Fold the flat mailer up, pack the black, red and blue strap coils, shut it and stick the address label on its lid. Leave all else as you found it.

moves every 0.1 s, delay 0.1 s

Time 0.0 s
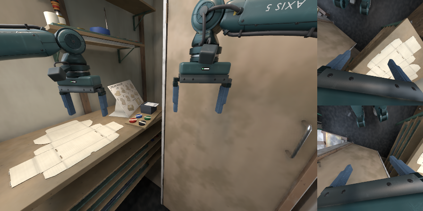C521 R527532321500600500400500509110e582491273 L438543335499600500400500509110e393502278 E504521

hold
R500499500 L500499500
R500495500e500495500 L500495500e500495500
R500489500e500489500 L500489500e500489500
R500484500e500483500 L500483500e500483500
R500480500e500480500 L500480500e500480500
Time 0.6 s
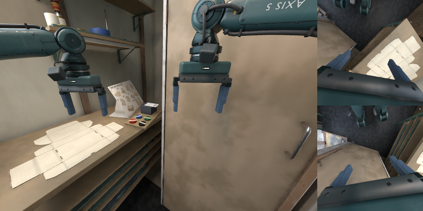C521 R527532321500600500400500509110e582490273 L438542335500600500400500509110e393501278 E504521

R500475500e499478500 L500476500e501477500
R500472500e499477500 L500473500e502476500
R500476500e499478500 L500475500e501477500
R500479500e500479500 L500478500e500479500
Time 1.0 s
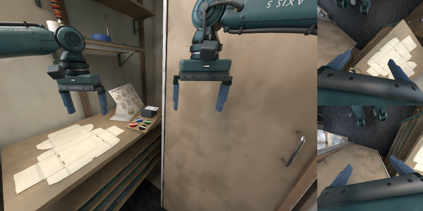C521 R527530321500600501400500509110e582490273 L437541335500600500400500509110e394500278 E504521

R500480500e500479500 L500480500e500480500
R500478500e500479500 L500479500e500479500
R500479500e500479500 L500480500e500479500
R500480500e500479500 L500479500e500479500
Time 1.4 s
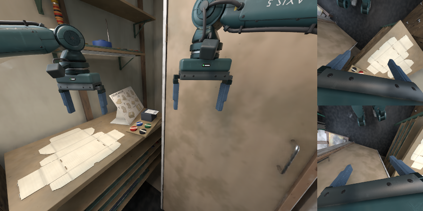C521 R527530321500600501400500509110e582490273 L437541335500600500400500509110e394500278 E504521

R500481500e500479500 L500480500e500479500
R500479500e500479500 L500479500e500479500
R500479500e500479500 L500480500e500479500
R500479500e500479500 L500479500e500479500
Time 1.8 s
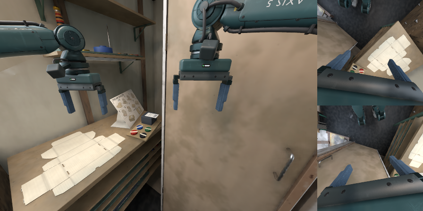C521 R527530321500600500400500509110e582490273 L437541335500600500400500509110e394500278 E504521

R500479500e500479500 L500479500e500479500
R500479500e500479500 L500479500e500479500
R500480500e500479500 L500479500e500479500
R500480500e500479500 L500479500e500479500
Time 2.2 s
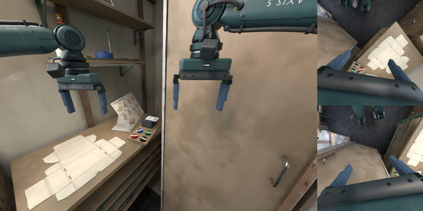C521 R527530321500600500400500509110e582490273 L437541335500600500400500509110e394500278 E504521

R500479500e500479500 L500480500e500479500
R500479500e500479500 L500480500e500479500
R500480500e500480500 L500480500e499480500
R500481500e501480500 L500481500e499480500
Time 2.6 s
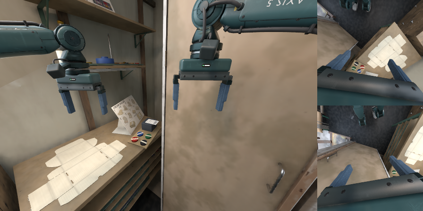C521 R527530321500600500400500509110e582490273 L437541335499600500400500509110e394500278 E504521

R500485500e502481501 L500485500e498481500
R500490500e502485501 L500490500e498486500
R500495500 L500495500
hold
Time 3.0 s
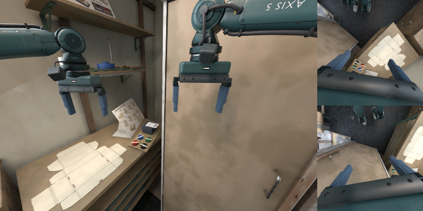C521 R527532321500600501400500509110e583491273 L438543335499600500400499509110e393502278 E504521

hold
hold
hold
L497500500500499500500
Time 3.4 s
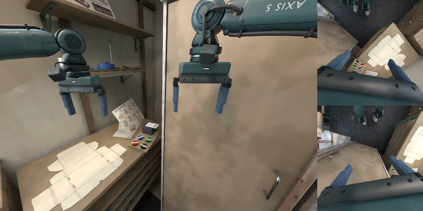C521 R527532321500600500400500509110e582491273 L438543335500600500400500509110e393502278 E504521

L489502501501496501500
L475506502502492503500
L461510501502489504500e486505486
L449515499502485505500e482507481
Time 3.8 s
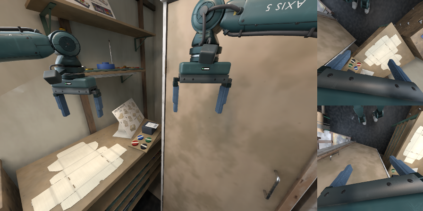C521 R527532321500600500400500509110e582491273 L428545336496600501400496499110e389504274 E504521

L439520496502482506500e478511477
L434526491502480507500e475516475
L432533486501479507500e474521474
L434540482500479506500e475525474
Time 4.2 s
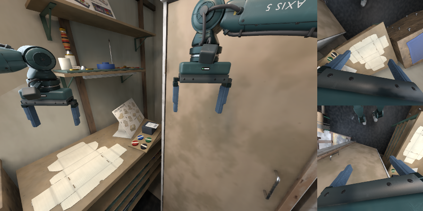C521 R527532321500600500400500509110e583491273 L402556333487599502405488471110e379510264 E504521

L441546479498481505500e477529475
L451550477497484504500e479532478
L461552476497487504500e482533481
L472551478497489503500e485533484
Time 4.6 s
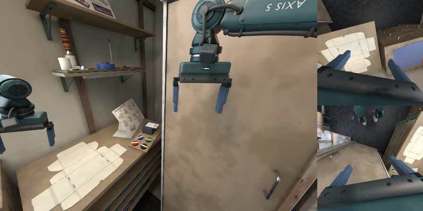C521 R527532321500600500400500509110e583491273 L381577324482598495415482450110e370524255 E504521

L483547482497492502500e489530489
L491541486498494502500e492527492
L496534489498496501500e495522496
L499524492
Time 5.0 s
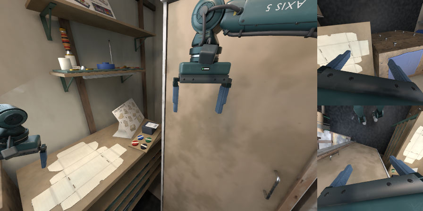C521 R527532321500600500400500509110e583491273 L377595318481598490421479443110e366536251 E504521

L500514495
L500506498
hold
hold
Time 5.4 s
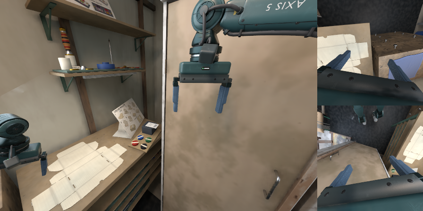C521 R527532321500600500400500509110e582491273 L377598317481598490421479443110e366538250 E504521

hold
L500500500
L500503499499499500500
L501509497
L502517495e499511500
L504524494499500500500e498518499
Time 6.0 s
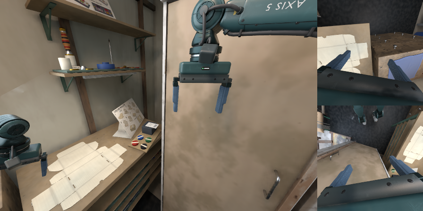C521 R527532321500600500400500509110e582491273 L377601316481598489421478443110e365540250 E504521

L507531493e498523500
L512537493498500500500
L519541494499501500500
L525545494499503500500
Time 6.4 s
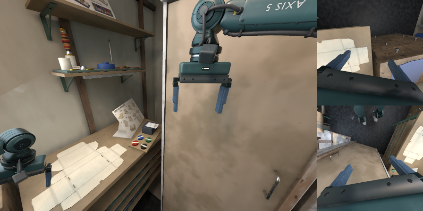C521 R527532321500600500400500509110e582491273 L381614313481597487421477443110e365551251 E504521

L533546495500505500500e504535507
L542545497501507499500e507535512
L551542500502510498500e510536516
L557538501503512498500e513536519
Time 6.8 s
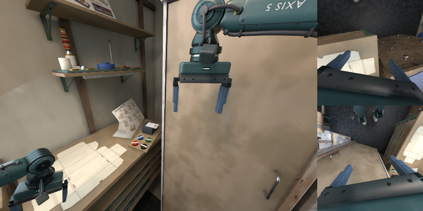C521 R527532321501600500400500509110e582491273 L397633312481598489416478450110e368567256 E504521

L563533502505513498500e516533522
L568528503507514497500e519531525
L570521503508516496500e522528527
L569514501508516496500e523523528
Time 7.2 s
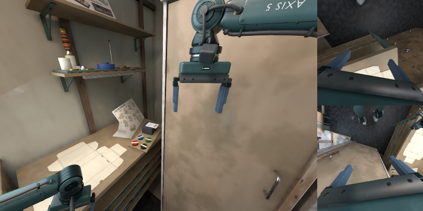C521 R527532321501600501400500509110e582491273 L424646312483599501407484466110e376580266 E504521

L568509499509516496500e524519529
L563505498509516496500e524515528
L557501496509515496500e522511525
L551498494509514496500e521507523
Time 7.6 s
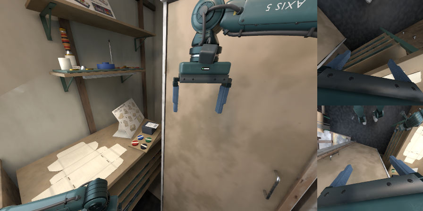C521 R527532321501600500400500509110e582491273 L451649311491598517401493488110e386587278 E504521

L542497494507513496500e518504519
L534496494506511496500e515503516
L527496495505508497500e512502513
L518497496503506498500e509501509
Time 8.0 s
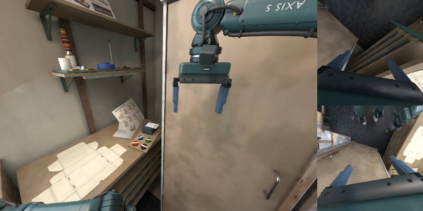C521 R527532321500600500400500509110e582491273 L468647308500596528400499504110e393589285 E504521

L510499497502504499500e505500505
hold
L501500500
hold
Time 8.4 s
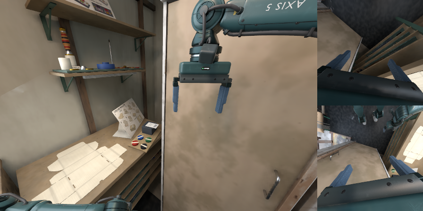C521 R527532321500600500400500509110e582491273 L472647307503595531400500509110e395589286 E504521

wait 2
R499502500500500501500
R497505499498500503500
R493509498496500505500
R489514497495500508500
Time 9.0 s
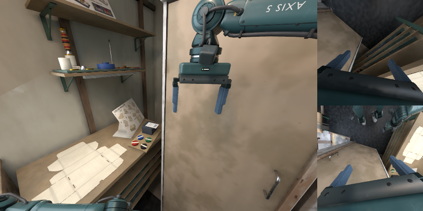C521 R526533321498600499400498509110e583492274 L472647308503595531400500509110e395589286 E504521

R485518496493501512500
R482520493491502515500
R478521491488503517500
R476521488486504519500
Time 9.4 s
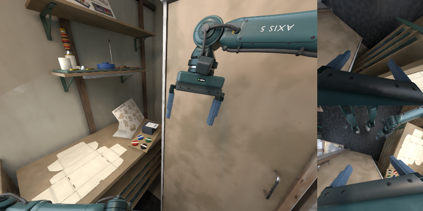C521 R519541319479597488403481512110e588499279 L472647307503595531400500509110e395589286 E504521

R474520486484506521500e520532516
R473516484482508523500e522537515
R474512484480510524500e522540512
R475507485477512525500e522542509
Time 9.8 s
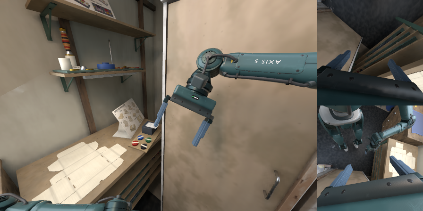C521 R508549313449581470415456528110e597514285 L472647308503595531400500509110e395589286 E504521

R478503487474515524500e523545506
R482499491471517524500e523547502
R487496496470518523500e523547497
R492494501468520521500e523547492
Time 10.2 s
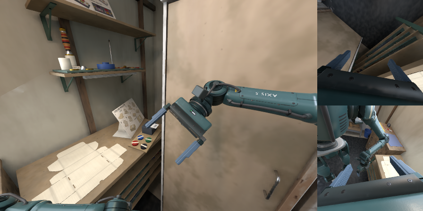C521 R499550308418543461443448564110e606533286 L472647307503595531400500509110e395589286 E504521

R498495506466521519500e522548488
R504499511463521517500e522545484
R509503516463522515500e521542478
R513509518463521513500e519539475
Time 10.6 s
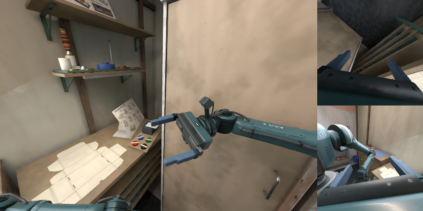C521 R499549311402502478479479595110e615552279 L472647308503595531400500509110e395589286 E504521

R517515519462521511500e517536472
R520521518462520509500
R521528516463519507500
R522533513464517505500
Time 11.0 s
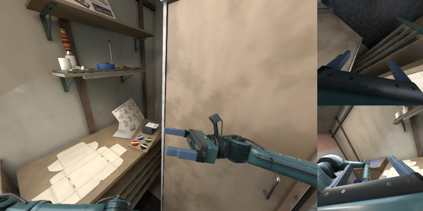C521 R506556319402484514508532594110e622565266 L472647308503595531400500509110e395589286 E504521

R521536509465516503500
R521538504467514502500
R519539499469513501500
R518538495472511500500
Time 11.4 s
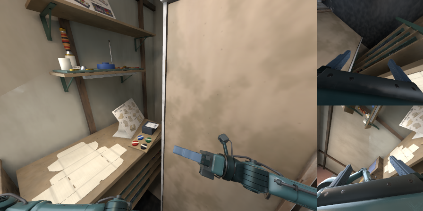C521 R515571322409493541523574564110e626569254 L472647307503595531400500509110e395589286 E504521

R515536492474510500500
R513532491478508499500
R511528489481507499500
R510523490484506498500
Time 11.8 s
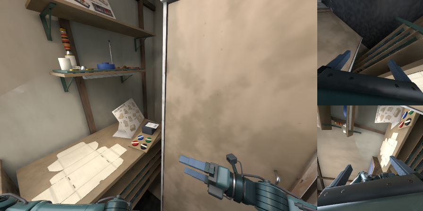C521 R522585319416511553530591529110e628571245 L472647308503595531400500509110e395589286 E504521

R507518491487504499500
R504513493491502499500
R503508495494502499500
R501503498
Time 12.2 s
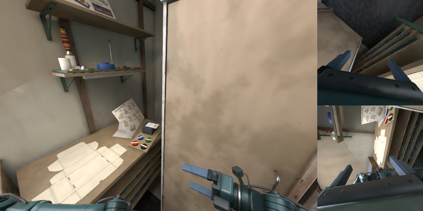C521 R524593315419521555533594512110e629570242 L472647307503595531400500509110e395589286 E504521

hold
hold
hold
hold
R499500501499500500500
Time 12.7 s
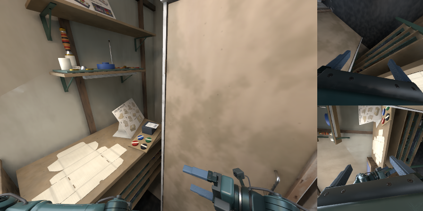C521 R524593315420522555533594510110e629570242 L472647308503595531400500509110e395589286 E504521

R496502503497501501500
R493503506494503502500
R491505509492506503500
R491504512490509504500
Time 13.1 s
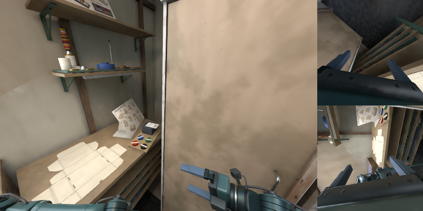C521 R522594317421524557531595502110e627575245 L472647307503595531400500509110e395589286 E504521

R492505516487512506500
R494505519484516509500
R499506522481520511500e474543502
R507507524479524514500e469546497
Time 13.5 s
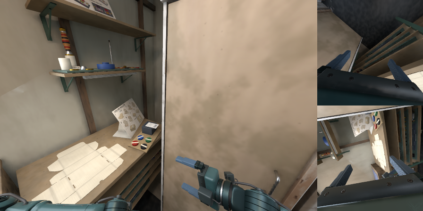C521 R519596325432529567516595475110e619591247 L472647307503595531400500509110e395589286 E504521

R516510524477529516500e465547491
R527517521474534518500e460547485
R537524516472537520500e456544479
R546534507470541522500e453541473
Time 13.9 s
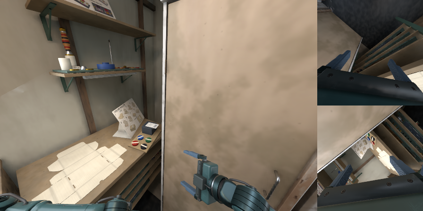C521 R529603334457542580473579444110e603609241 L472647307503595531400500509110e395589286 E504521

R552543496469543522500e451536469
R554550483468544521500e451529467
R552554470468544520500e452522466
R547554458469542518500e454516467
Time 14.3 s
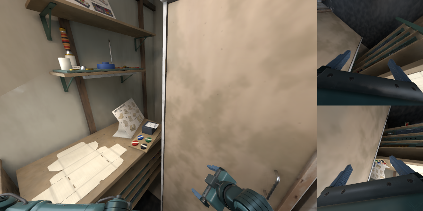C521 R551622328488569572419535453110e583622228 L472647307503595531400500509110e395589286 E504521

R539551451471539515500e458510470
R530544449473535512500e464505474
R522536452477529509500e470502479
R515527458482523507500e477501483
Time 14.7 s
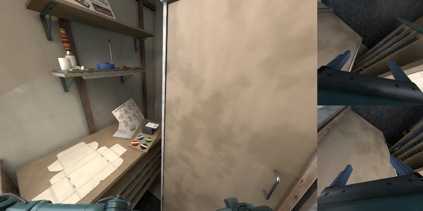C521 R565641308501590543400505493110e567625216 L472647308503595531400500509110e395589286 E504521

R509518469487516504500e484501489
R505510483492509502500
R502503494
hold
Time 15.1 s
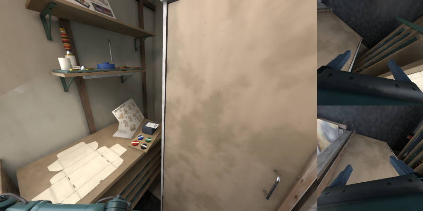C521 R568646299503595531400500509110e563625213 L472647307503595531400500509110e395589286 E504521

hold
R500500501
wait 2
E498510
E494535
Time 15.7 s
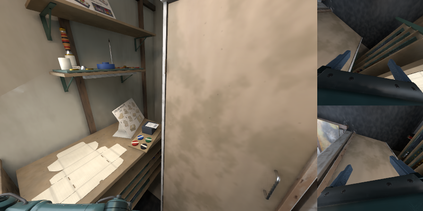C521 R568646299503595531400500508110e563625213 L472646307503595531400500509110e395589286 E504522

E489567
E486591
E485595
E488576
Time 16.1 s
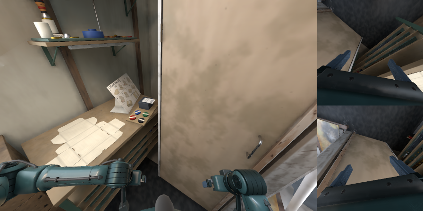C540 R564640304501595531400500503110e564618218 L468640307501595531400500503110e392582282 E501540

hold
hold
hold
hold
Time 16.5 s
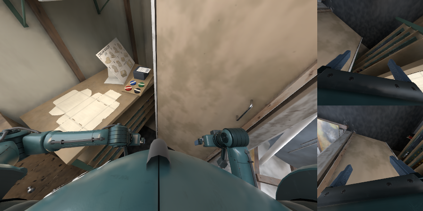C548 R562637308500595531400500500110e564615221 L466637308500595531400500500110e391579280 E500549

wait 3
B501500502
B503500507
L500500500 B506499516
B509499526
